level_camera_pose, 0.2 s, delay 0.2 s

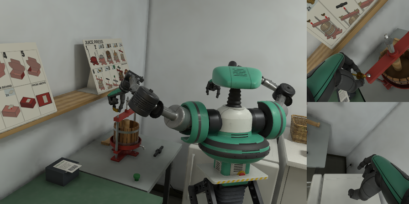R 410 407 1651, 1 100 0, -61 0 79, 41, tips 15 8 124, 15 85 125, 7 44 74, -10 40 66, -22 39 60. L -164 458 1376, 0 100 0, 83 0 -56, 7, tips 16 -31 125, 15 -62 126, 6 -45 63, -10 -42 56, -22 -42 51. Base. Camera 775, 2 28 96, 100 -7 0
R602602663501600500439500579041t500500500i500500500m500500500r500500500l500500500 L459614594500600500583500444007t500500500i500500500m500500500r500500500l500500500 B500500500

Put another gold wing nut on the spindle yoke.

Ri500499500r500500499 L460618597499600501584501446000t500488496i502511496m500501500l501500500
